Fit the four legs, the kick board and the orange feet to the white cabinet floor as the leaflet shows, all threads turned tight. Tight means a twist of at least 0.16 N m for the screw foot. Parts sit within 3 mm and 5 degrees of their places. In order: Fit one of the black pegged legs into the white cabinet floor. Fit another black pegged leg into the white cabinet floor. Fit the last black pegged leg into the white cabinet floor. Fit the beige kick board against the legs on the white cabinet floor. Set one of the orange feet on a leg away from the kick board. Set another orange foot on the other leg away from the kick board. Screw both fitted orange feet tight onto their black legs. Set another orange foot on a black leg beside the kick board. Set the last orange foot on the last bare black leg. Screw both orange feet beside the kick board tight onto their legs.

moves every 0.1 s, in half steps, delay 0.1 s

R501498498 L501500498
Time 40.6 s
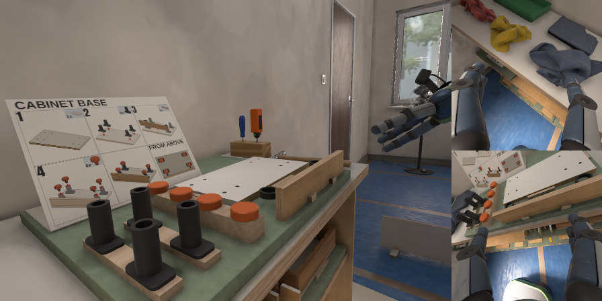C511 R579524377423552537559534574126t500425646i512574647m488574647e633470288 L443524223418555515512492599126t500575645i512426647m488426647e566468218

B501498501
B505492502
B510485505
B515477507
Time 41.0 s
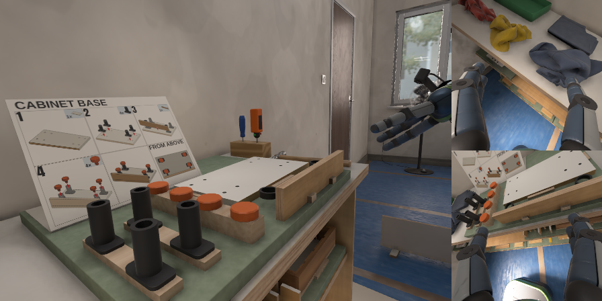C511 R579523379423552537558533574126t500425646i512574647m488574647e634470292 L444524224418556514512492599126t500575645i512426647m488426647e568468221

B520470510
B525463512
B528457514
B531452515
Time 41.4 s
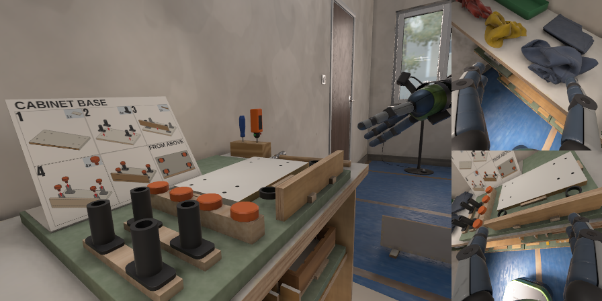C511 R580524396422552534556534576126t500425646i512574647m488574647e638470311 L451524237418556511508492599126t500575645i512426647m488426647e574468237

B534449516
B537446517
B538443519
B539442519
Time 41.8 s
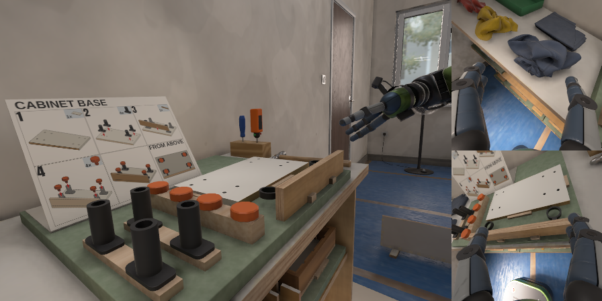C511 R580524421420552530552534579126t500425646i512574647m488574647e642470339 L459524255417555507503492600126t500575645i512426647m488426647e582468262

L502498501 B539442519
B539443518
B537444518
B535447517
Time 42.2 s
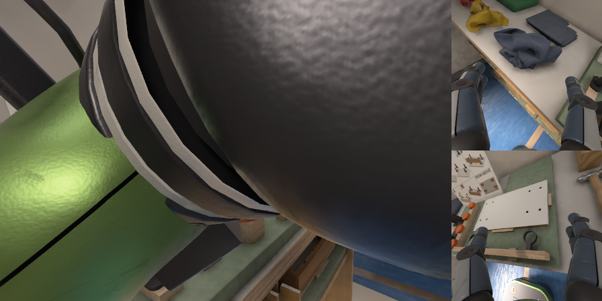C511 R578524449418552526547534581126t500425646i512574647m488574647e645470369 L467524276417555502498492600126t500575645i512426647m488426647e589468290

B532451516
B529456514
B526462512
B522468510
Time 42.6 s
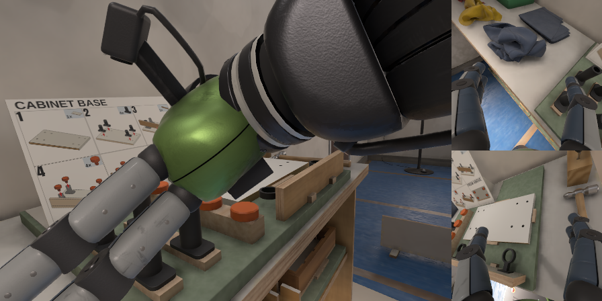C511 R577524470417552522544534583126t500425646i512574647m488574647e647470393 L473524293417555499493492599126t500575645i512426647m488426647e594468311

B517475508
B511482506
B506490504
hold
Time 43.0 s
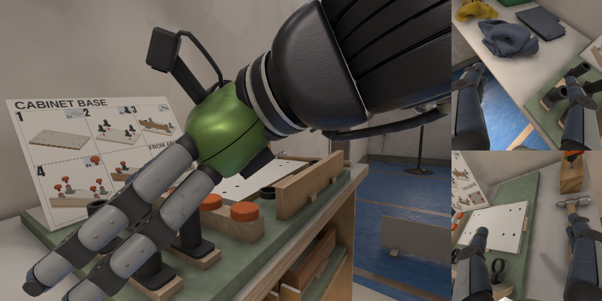C511 R575524479417552520542534584126t500425646i512574647m488574647e647470403 L475524300417555497491492599126t500575645i512426647m488426647e596468320

hold
hold
hold
hold
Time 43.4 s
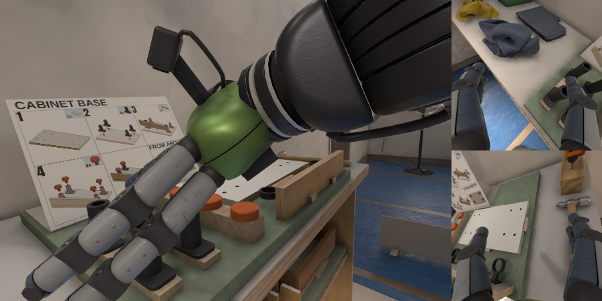C511 R575524478417552521542534584126t500425646i512574647m488574647e647470403 L475524298417556497491492599126t500575645i512426647m488426647e596468320

hold
hold
hold
hold
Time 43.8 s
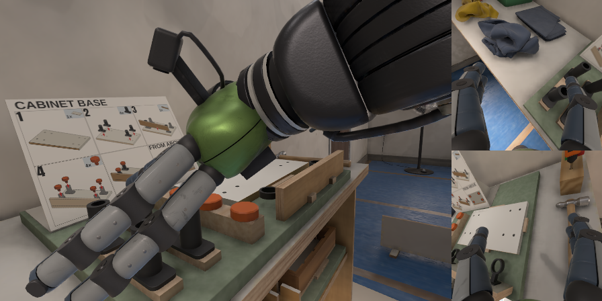C511 R575524479417552520542534584126t500425646i512574647m488574647e647470403 L475524299417555497491492599126t500575645i512426647m488426647e596468320

R501502501501504493500t500502500i500498500m500498500 L500500497503498497500t500497500i500503500m500503500
R502508507502508486500t500511500i500489500m500489500 L499502501504496493500t500489500i500511500m500511500
R504514520506516473500t500512500i500488500m500488500 L495502506506494484500t500488500i500512500m500512500
R510514531509522463500t500511499i500489499m500489499 L493502510510490477500t500489500i500511500m500511500
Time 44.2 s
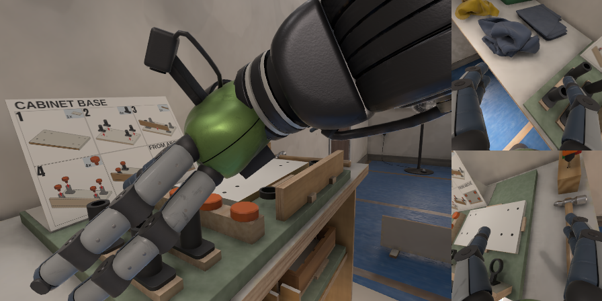C511 R575525480422557524547530583112t500434646i512564647m488564647e647470402 L474524299419559497489491599113t500566646i512436647m488436647e596468320

R516506544515532457500t500510499i500490499m500490499 L492500515514484470500t500489500i500511500m500511500
R524494554520542454500t500511500i500489500m500489500 L492500517517480464500t500489500i500511500m500511500
R528478558523546459500t500512500i500488500m500488500 L491494522519476461500t500489500i500511500m500511500
R528466555524544468500t500512500i500488500m500488500 L490490526521472459500t500489500i500511500m500511500
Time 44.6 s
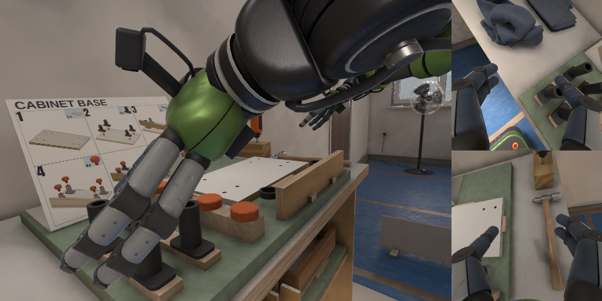C511 R579526488444571543568509573086t500447646i512551647m488551647e648471397 L473525302432573495477486596087t500553646i512449647m488449647e594469317

R525464544520534478500t500512500i500488500m500488500 L493486534521468459500t500489500i500511500m500511500
R519468530515524487500t500512500i500488500m500488500 L498490544522468458500t500489500i500511500m500511500
R511478518510514492500t500512500i500488500m500488500 L506496554520468456500t500489500i500511500m500511500
R506488508506508497500t500501500i500499500m500499500 L512502562519468455500t500493499i500506499m500506499
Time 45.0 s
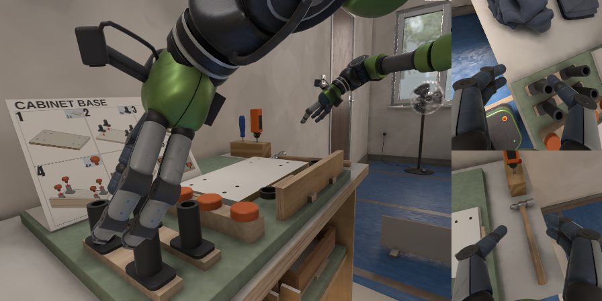C511 R582521495460571558579495561057t500462646i512537647m488537647e649471394 L473524309452587494457483589060t500539646i512462647m488462647e591470314

Rt500509498i500493499m500493499 L519510568516468455500t500498500i500502500m500502500
Rt500504500i500497500m500497500 L525514574515468454500t500492498i500506499m500506499
Rt500505500i500495500m500495500 L527514578512466457500t500483496i500513498m500513498
Rt500506500i500495500m500495500 L528512579511464458500t500496500i500503500m500503500
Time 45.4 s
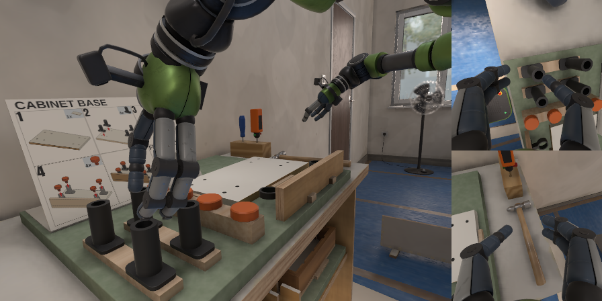C511 R582521495461571559580494560047t500468645i512532646m488532646e649471393 L476526320476597495439489578042t500529644i512469646m488469646e587470311

Rt500516496i500487498m500487498 L525508579509462463500t500506502i500497501m500497501
Rt500504500i500497500m500497500 L522506577508460467500t500510502
Rt500495501i500503500m500503500 L519508568507462474500
Ri500506501m500506501 L516512560506468481500i500498500m500498500
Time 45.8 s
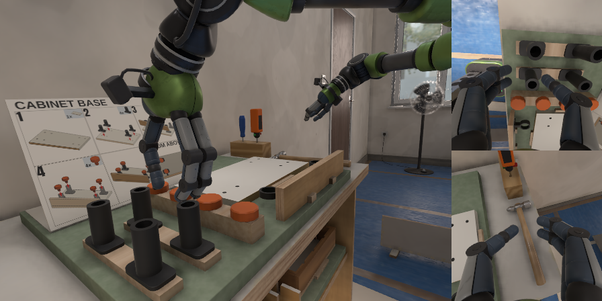C511 R582521495461571559580494560035t500475644i512526646m488526646e649471393 L480528333496600496422500563050t500534645i512467647m488467647e581471310

L512516546505476488500
L509518532504482493500
L505518518
L505516507
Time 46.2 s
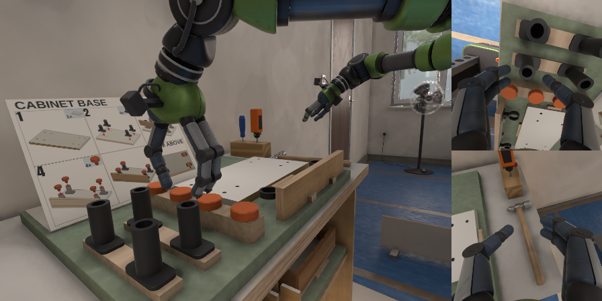C511 R582521495461571559580494560043t500469645i512530646m488530646e649471393 L482531339502600498416503554052t500535645i512466647m488466647e579471310

L501510501
hold
hold
hold
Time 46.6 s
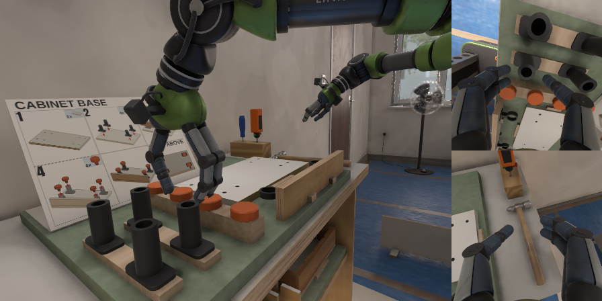C511 R582521495461571559580494560043t500469645i512530646m488530646e649471393 L482532340503600498415503553052t500535645i512466647m488466647e579471310

hold
hold
hold
L504498498
R503498497
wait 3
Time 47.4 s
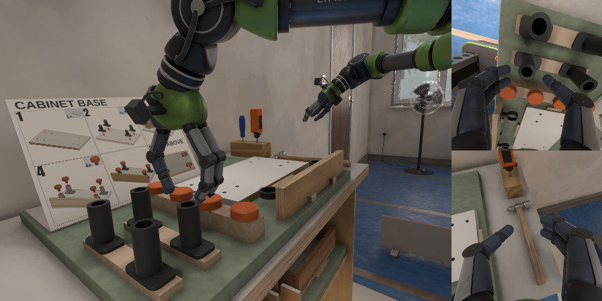C511 R582521495461571559580494560043t500469645i512530646m488530646e649471393 L482532340503600498415503553052t500535645i512466647m488466647e579471310

hold
R501498499 L501498499
hold
R501496499e500510500 Le497510500
Re500520500 Le499520501
Re500528500 L501498499e499528501
Re500532500 L501496499e499532501
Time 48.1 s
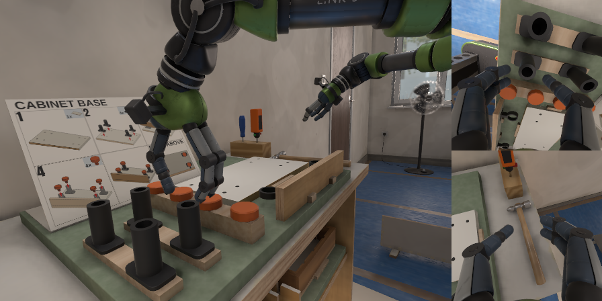C511 R582520495461571559580494560043t500469645i512530646m488530646e649473393 L482532340503600498415503553052t500535645i512466647m488466647e580473310

Re500536500 Le497538500
Re500542500 Le497542500
Re500548500 Le496548502
Re499552501 Le493552502
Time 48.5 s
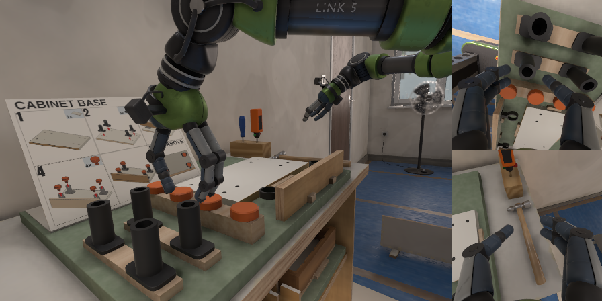C511 R582520495461571559580494560043t500469645i512530646m488530646e650479392 L482532340502600498415503553052t500535645i512466647m488466647e580479310

Re499554504 Le493554502
Re497556506 Le490556502
Re497556506 Le489556503
Re496556507 Le487556502
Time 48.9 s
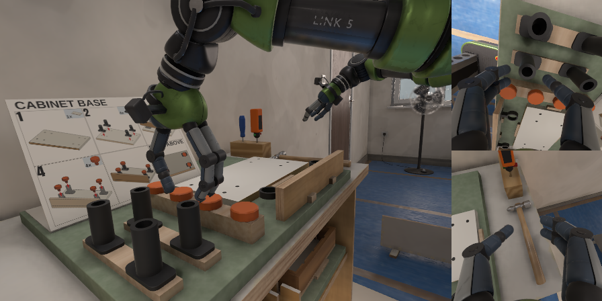C511 R582520495461571559580494560043t500469645i512530646m488530646e649488393 L482532340502600498415503553052t500535645i512466647m488466647e579488310

Re498556509 Le486556504
Re496556510 Le483556504
Re495556512 Le483556504
Re495556514 Le482556505
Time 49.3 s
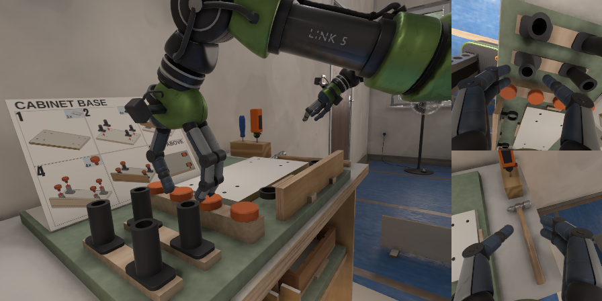C511 R582520495461571559580494560043t500469645i512530646m488530646e649497394 L482532340502600498415503553052t500535645i512466647m488466647e577497311

Re495552514 L501500499e482552505
Re495548514 Le482546505
R503500500e495540512 Le483540504
Re496532510 L501500499e486532504
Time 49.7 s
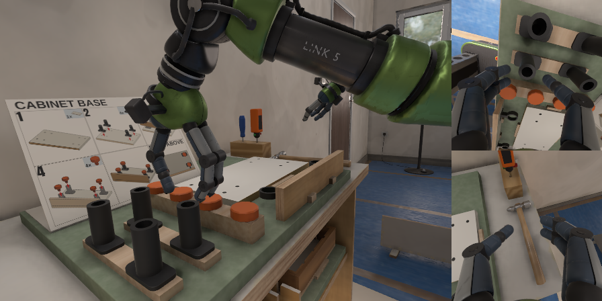C511 R582520495461571559580494560043t500469645i512530646m488530646e648505396 L482532340502600498415503553052t500535645i512466647m488466647e574505311

Re498526509 Le487526502
hold
hold
hold
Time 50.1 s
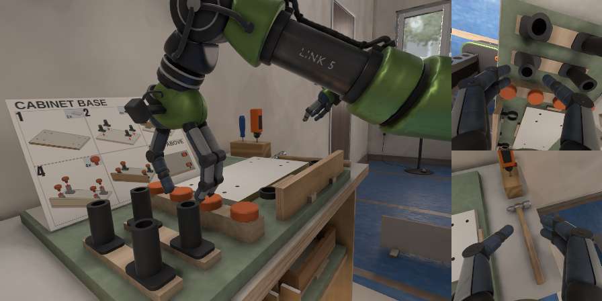C511 R582520495461571559580494560043t500469645i512530646m488530646e648509397 L482532340503600498415503553052t500535645i512466647m488466647e573508312

hold
L500514500t500496500i500504500m500504500
L499528501499500499500t500495500i500505500m500505500
L497544503t500495500i500505500m500505500
L497550503t500495500i500505500m500505500
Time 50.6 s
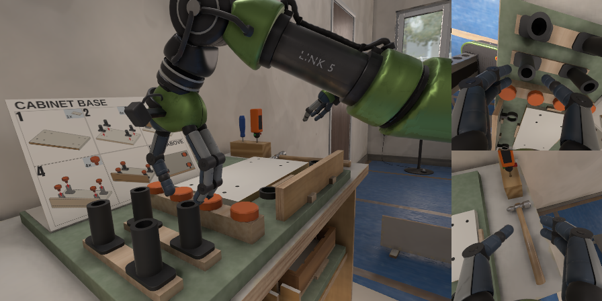C511 R583520495461571559580494560043t500469645i512530646m488530646e648509397 L482534340503600498415504553045t500532645i512469647m488469647e574509312

L499546501t500495500i500505500m500505500
L500534500t500495500i500505500m500505500
L501520501t500495500i500505500m500505500
Lt500495500i500505500m500505500
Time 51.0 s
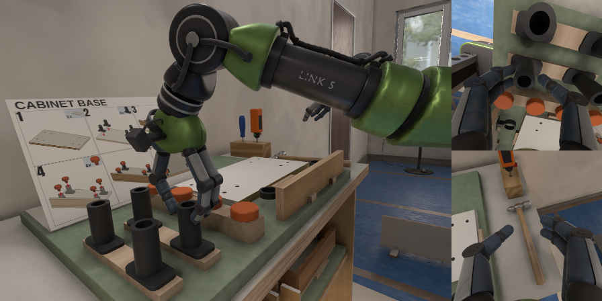C511 R582520495461571559580494560043t500469645i512530646m488530646e648509397 L481541340503600498415504553034t500526645i512475647m488475647e575509311

L501498499t500495500i500505500m500505500
L501486499t500495500i500501500m500505500
L501464499t500495499i500504499m500504499
L501444501t500484494i500513496m500512496
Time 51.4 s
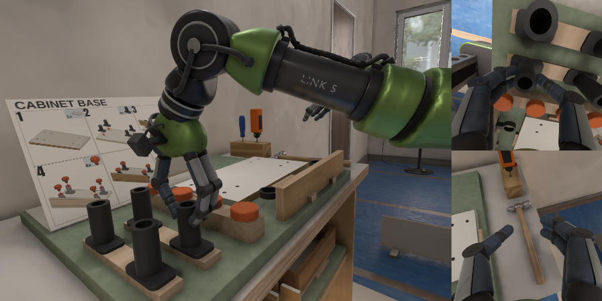C511 R582520495461571559580494560043t500469645i512530646m488530646e648509397 L482541340503600498415504553027t500522646i512477647m488478647e575509311

L505428512500504500500t500475488i500521492m500520492
L513426531500510500500t500472486i500523491m500523491
L526440564500522500500i500525490m500524490
L536458597500534500500
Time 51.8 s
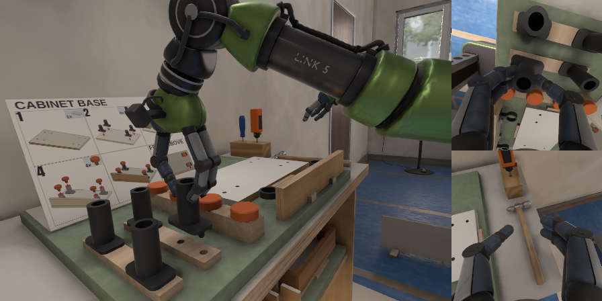C511 R582520495461571559580494560043t500469645i512530646m488530646e648509397 L482530343503600498417504556023t500519644i512478647m488479647e571508313

L547478626500544500500
L554490640501548499500
L557496649501550499500
L557500651503552500500
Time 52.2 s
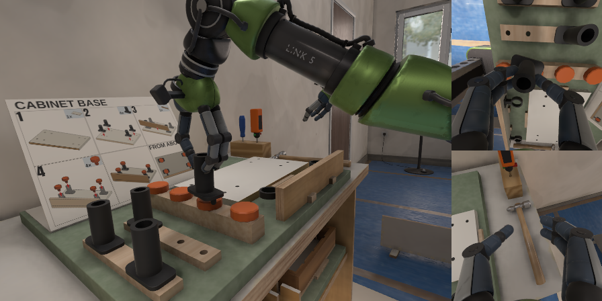C511 R582520495461571559580494560043t500469645i512530646m488530646e648509397 L489527363502600496432504573023t500519644i512478647m488479647e568508316

L559502653503552500500
L559504653503552500500
L559506653500552500500
L559508653500552500500
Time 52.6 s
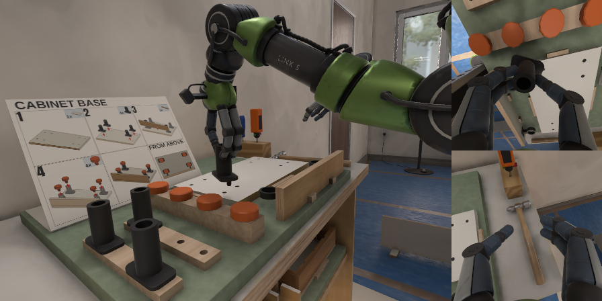C511 R582520495461571559580494560043t500469645i512530646m488530646e648509397 L498527388501600496456504590023t500519644i512478647m488479647e564507323

L557508651500552500500
L557508651501552499500
L557506651501552499500
L557506651501552499500
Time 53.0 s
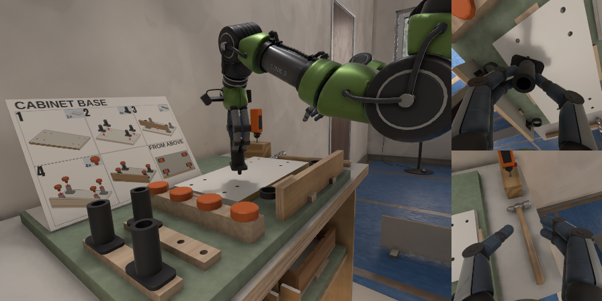C511 R583520495461571559580494560043t500469645i512530646m488530646e648509397 L507529412500600495483505598023t500519644i512478647m488479647e559503336

L557506651501552499500
L557506651501552499500
L557506651501552499500
L556506650501552499500
